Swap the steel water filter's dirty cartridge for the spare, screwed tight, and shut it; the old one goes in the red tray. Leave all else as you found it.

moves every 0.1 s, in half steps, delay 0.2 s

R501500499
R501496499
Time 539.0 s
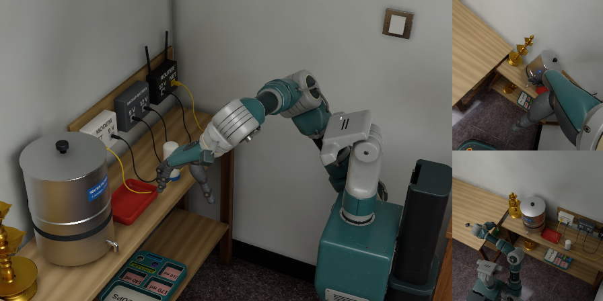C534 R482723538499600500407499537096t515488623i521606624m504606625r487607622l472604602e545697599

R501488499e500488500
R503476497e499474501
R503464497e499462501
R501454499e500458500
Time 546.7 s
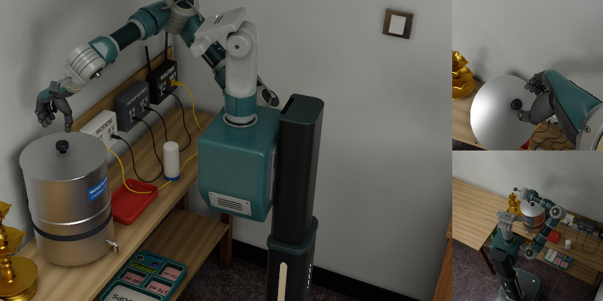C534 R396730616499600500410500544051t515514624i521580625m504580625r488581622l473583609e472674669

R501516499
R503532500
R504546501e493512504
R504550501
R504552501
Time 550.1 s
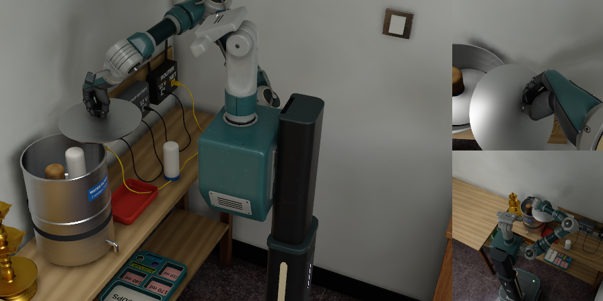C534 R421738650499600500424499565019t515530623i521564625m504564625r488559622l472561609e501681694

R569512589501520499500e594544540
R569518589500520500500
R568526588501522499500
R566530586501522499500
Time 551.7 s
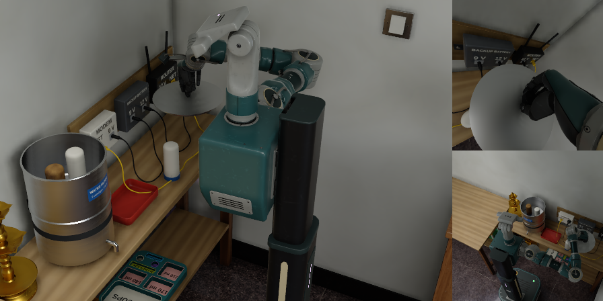C534 R476766725500600500473500596019t515530623i521564625m504564625r488559622l472561609e566736697

R532596539500508500500e526490486
R522606526501508501500e510468499
R512610513503504500500e494454511
R504612501e476456521
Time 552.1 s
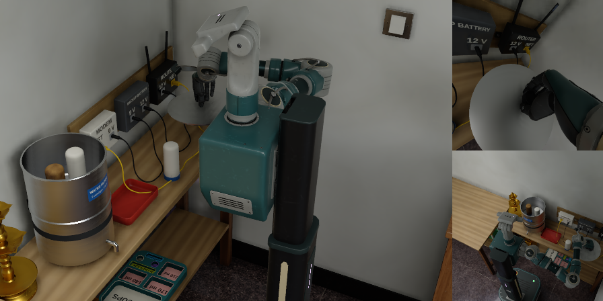C534 R484785736500600500481500598019t515530623i521564625m504564625r488559622l472561609e571734694

R500608497e458460529
R499602496e444472531
R499582496e450484526
R499560496
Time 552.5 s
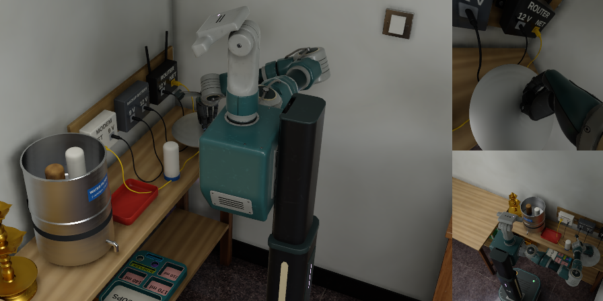C534 R485809737500600501482499598019t515530623i521564625m504564625r488559622l472561609e563725699

R501542496
R501530496
R501516499
Rt501520494
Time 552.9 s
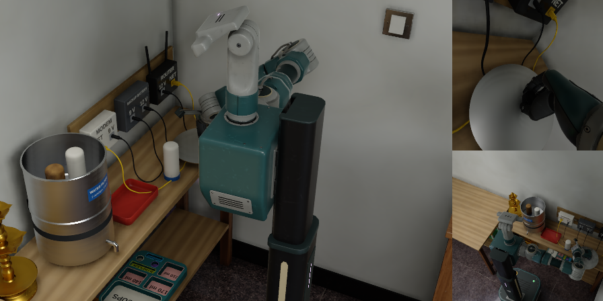C534 R485822737500600501482499598019t515530623i521564625m504564625r488559622l472561609e556725702

hold
Ri500487496
Rt501515495i500490497m500495498
R500498497500502500500t500505498i500496499m500498499
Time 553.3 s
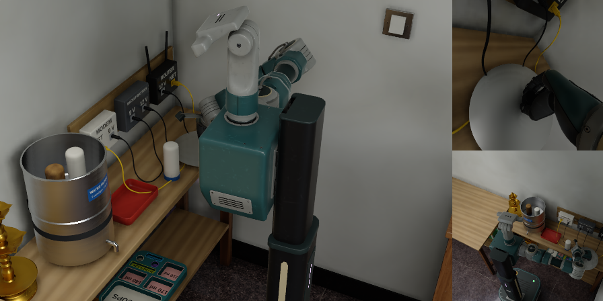C534 R485823737500600501482499598019t514530624i521564625m504564625r488559622l472561609e556725702

R500496497500506500500t500499500i499500500m500501500r500501500l500501500
R500496497500508500500t500499500i499502500r500502500l500502500
R500494497500506500500t500499500i499503500m500502500r500503500l500503500
R500492497t500499500i500503500m500503500r500503500l500503500
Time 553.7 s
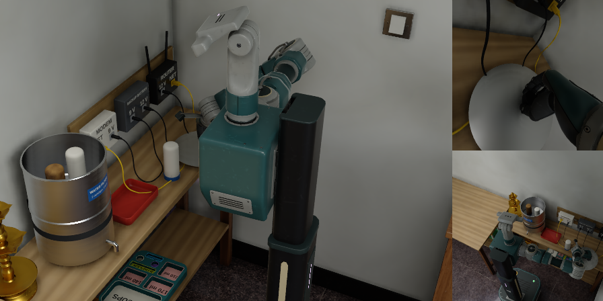C534 R485823737500600501485499599022t514527624i521564625m504565625r488560622l472562609e555725703

R500486497t501495500i500506500m500506500r500507500l500507500
R500468497t501488500i500512500m500512499r500516500l501513500
R500446497t501481500i500516500m500514499l499518500
R499424493500502500500i500514500m500516499r500517500l500519500
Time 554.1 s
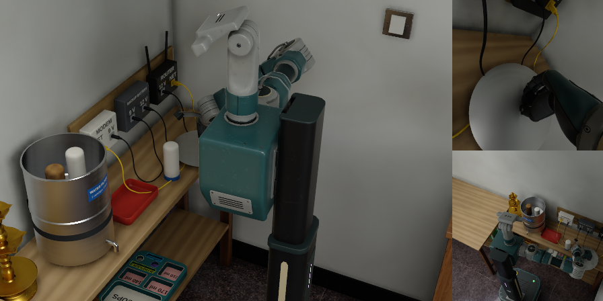C534 R485821737500600500487500599032t514524624i521570625m504571626r488566622l472568609e557725702

R493408487t500491500m500509500r500512500
R486398480500504500500t500498500
R481394474501504499500
R477394467501504499500m500499500l500501500
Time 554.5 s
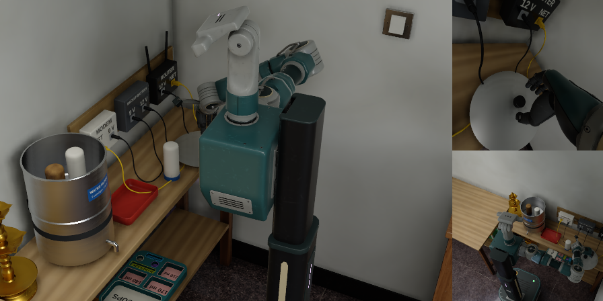C534 R484807736499600500488500599064t515507624i521585625m504587625r488584622l472589609e563724699

R474396464500506500500
R468404456500508500500
R461412446499508499500
R452426433499510499500
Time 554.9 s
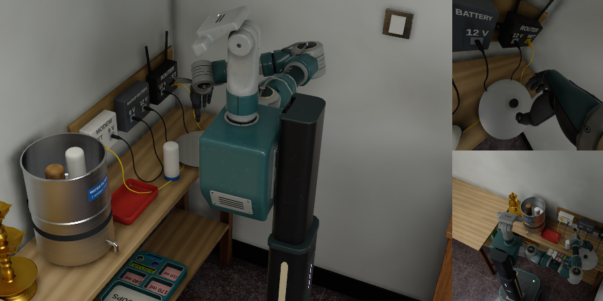C534 R479783729499600501492499600064t515507624i521586625m504586625r488587622l472589609e563724699

R445438425500512500500
R439452417500512500500
R438462413500512500500
R437468411500514500500l500499500e391470519
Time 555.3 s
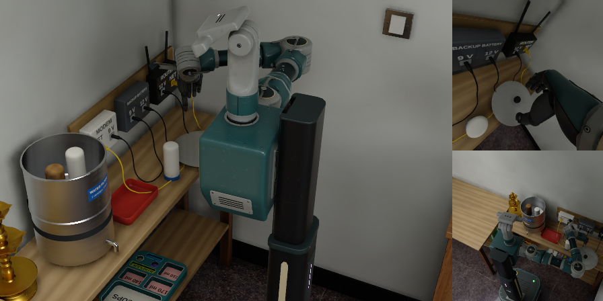C534 R469768715500600501500499600064t515507624i521586625m504586625r488587622l472589609e548721705

R437470411500514500500e384468512
R435468410500514500500e381466503
R437470408497514500500e383448491
R438468410497514500500e386428477
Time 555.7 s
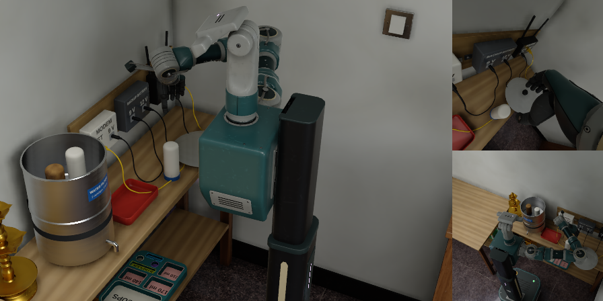C534 R455761697500600501510499600064t515507624i521586625m504586625r488587622l472588609e523715708

R439468411500514500500e393424467
R438470410500512500500e393428453
R437470411500512500500e401422440
R437470411500514500500e408414428
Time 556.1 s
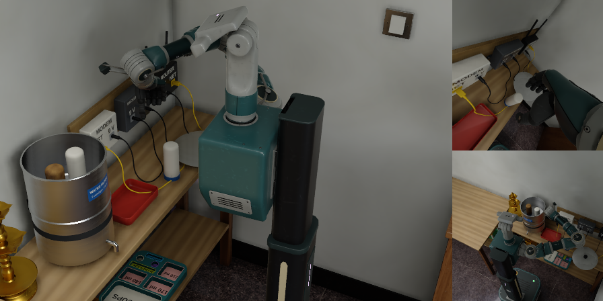C534 R442755679500600501520499598064t515507624i521586625m504586625r488587622l472588609e499699701

R438468410499514501500e417412414
R438470410497514500500e424418404
R438472410500514500500e431426394
R438480410500514500500e433446393
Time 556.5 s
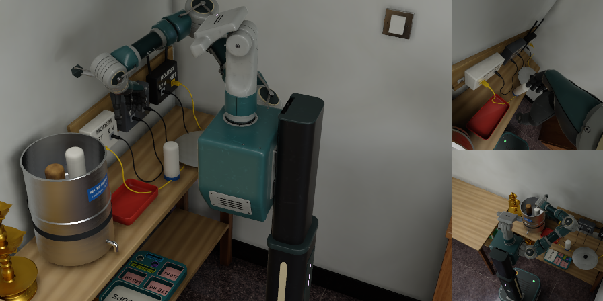C534 R428749660500600501530499596064t515507624i521586625m504586625r488587622l472588609e480681683

R437486408500512500500e433478404
R437492408499512501500
R437498408499514501500
R437500408500514500500
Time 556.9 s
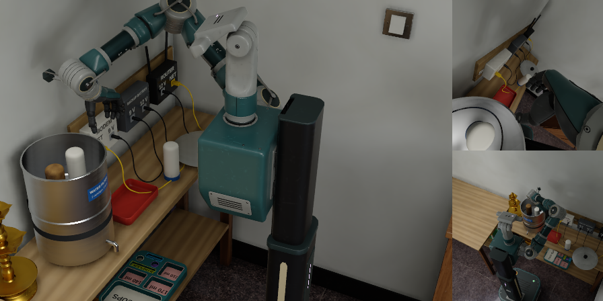C534 R415745642501600501539499592064t515507624i521586625m504586625r488587622l472588609e466675662

R435500407500514500500
R438502407500514503500e439554414
R442508414500514503500
R453528431500510500500
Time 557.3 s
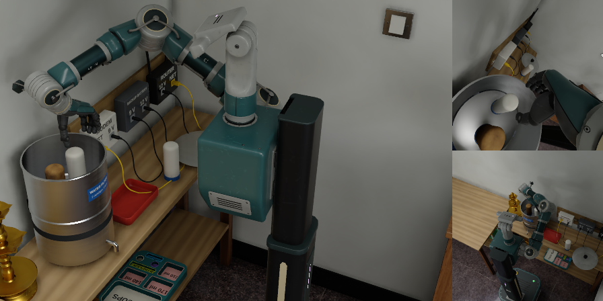C534 R401745623501600501549499587064t515507624i521586625m504586625r488587622l472588609e452683643

R466544447500508500500
R481556469
R493556487e482550495
R500550497e486548511
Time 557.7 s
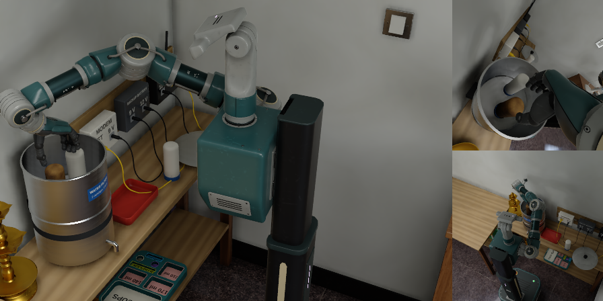C534 R392750610501600501555499584064t515507624i521586625m504586625r488587622l472588609e446691631

R501540501e490540513
R503524500e494522506
Re497510503
hold
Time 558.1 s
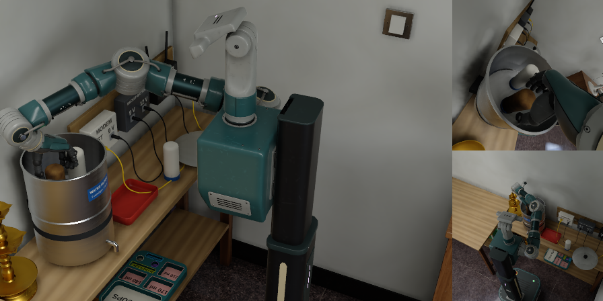C534 R391761609501600500555499584064t515507624i521586625m504586625r488587622l472588609e443701632

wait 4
R501498501
hold
hold
hold
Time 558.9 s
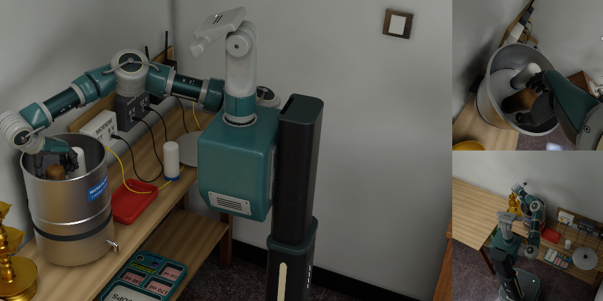C534 R391762609501600500555499584064t515507624i521586625m504586625r488587622l472588609e443701632

R501500501500498500500t500507500i500494500m500494500r500495500l500494500
R501500504500496500500t500512500i500488500m500489500r500489500l500489500
Rt500513500i500488500m500488500r500488500l500489500
R503500500500498500500t500511500i500489500m500489500r500488500l500491500
R504500499500490500500t501506500i500499500m500501500r500497500l500498500e500508508
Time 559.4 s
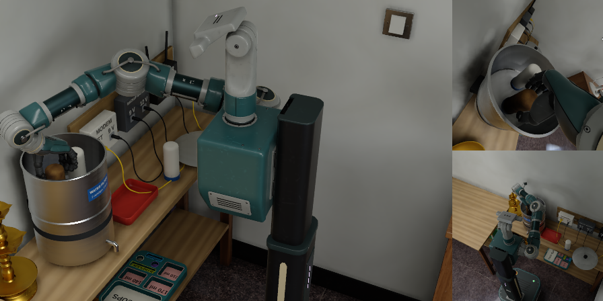C534 R391762610501600500553499585048t515515624i521578625m504578625r488579622l472580609e443701633

R501500499500476500500t501519497i500494499m500499499e500514517
R501500499500456500500t502532491i500487497m500495498e501516530
R503500500500438500500t501533490i500485496m500493498e505512543
R504496499499414501500t499534489i499480495m501487497r500498499l500499500e512506561
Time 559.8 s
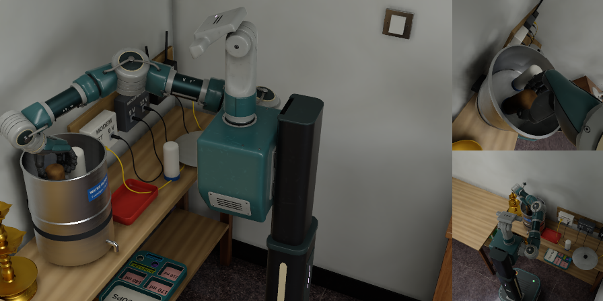C534 R390762609501600500543499590042t517518625i521575625m504577625r487574622l472576609e443703636

R504492499499396501500r500495499l500495500
R507490499499386501500t492531490m502487497
R507492499500384503500t489531489r500497500
R508492500500382503500t488530490i500483496
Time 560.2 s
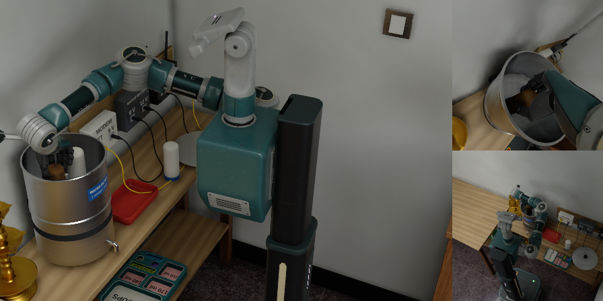C534 R390762609500600500481500598036t525522624i520572625m503575625r487571621l472573609e447701650

R508492503500384500500t489529490i500484496m501489497
R508492506500384500500t490528491i500486497r500496499
R508492509499386501500t490526492i499487497m500489497
R507492510499390501500t490524492i499489497
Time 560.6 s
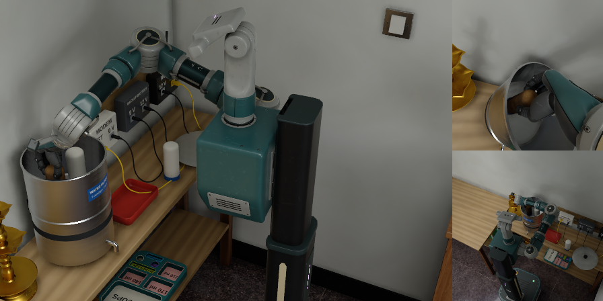C534 R390762607501600500415500552037t520521624i522572625m504576625r487570622l472571609e456699667

R505492511499394501500t490523493m500490497r501497500
R503492514500402503500t499523493m500492498
R500492514499410504500t500525493m500491498
R497492514497426503500t499527492i498487497m500490498r500496499
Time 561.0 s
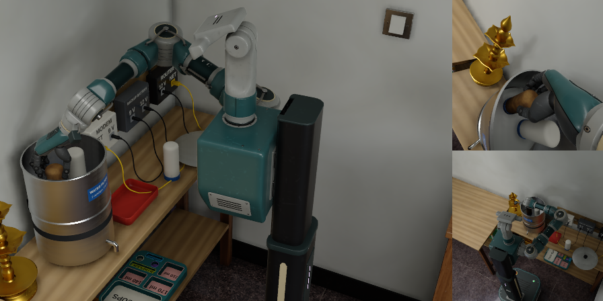C534 R392762607501600500403501477038t518521624i522572625m504576625r487570622l472571609e465705681

R497492511499458501500t496530490i498484496m500489497
Rt494529490
Rt493528491i499482496
Rt492527491
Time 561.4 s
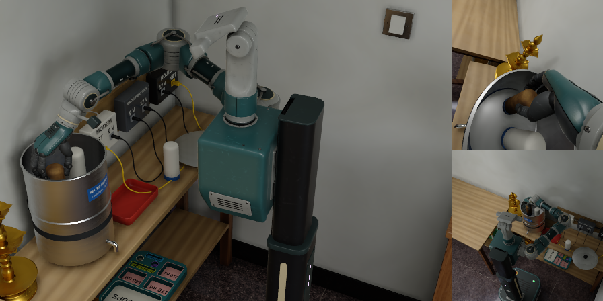C534 R393762607500600499421500439037t524523624i522573625m504576625r487568621l472571609e467709684

Rt495518495i499489497m500493498r500498500
R494496508500504500500t499504499i499497499m500498499r500499500
R494498506500508500500t500499500i500501500m500501500r500501500l500501500
R494498506501514501500i500501500m500502500r500502500l500502500
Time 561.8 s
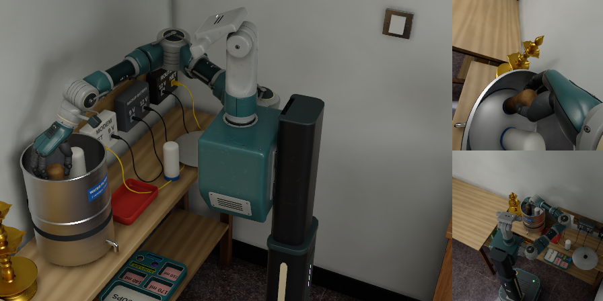C534 R393762607500600499421500438037t524522624i522573625m504576625r487568622l472571609e467709684

R496498504501526501500t498499500i500502500m500502500r500503500l500503500
R499500501501550499500t498499500i499502500m500503500r500503500l500503500e495486491
R499500499501572499500t495492500i499505500m500506500r500509500l500509500
R499500496500590500500t492491500i499506500m500504500r500511500l501508500
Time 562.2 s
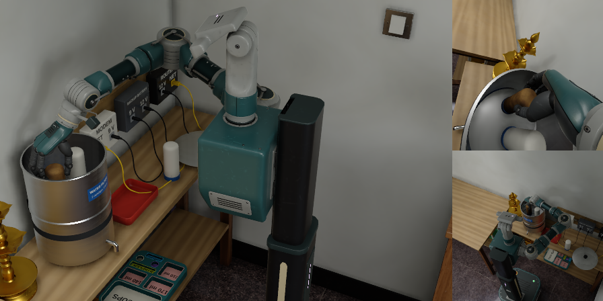C534 R392762609500600500413499450044t526519624i522577625m504579625r487571622l472573609e467707683

R497498494500602500500t491493500m500501500l501507500
R497498494501608499500t494498500i500501500l500504500
R499498496503610500500t497501500i500498500
R500500497503610500500i500498500m500499500
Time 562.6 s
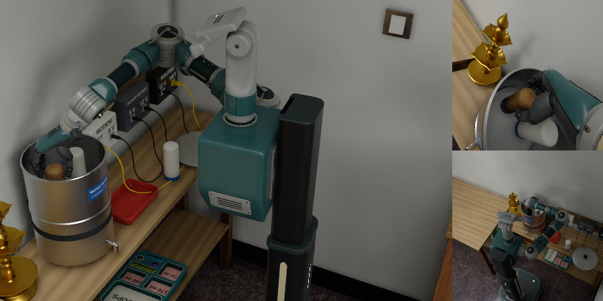C534 R391762609500600499401500514057t517511624i521583625m504583625r487581622l473583609e459702673

R500500500501610499500
R500500500501610499500
R501502499501610499500e462496406
R501502499500612497500
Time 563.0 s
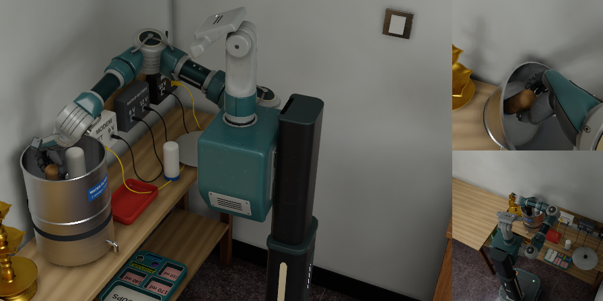C534 R390761609499600500440500580054t515512624i521581625m504582625r487582622l472584609e449701656

R501498499501612499500
R503502500500610497500e479518426
R504502501501608499500e487494423
R503496500501580499500e494484436
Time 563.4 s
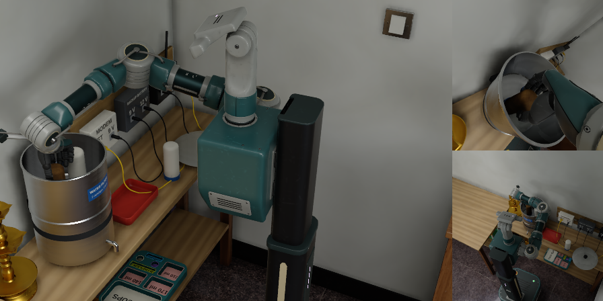C534 R390762609500600500517500599054t515512624i521581625m504581625r487582622l472584609e443703639

R501496499500538500500
R503498500
hold
R503500500500500500500t500501500r500499500
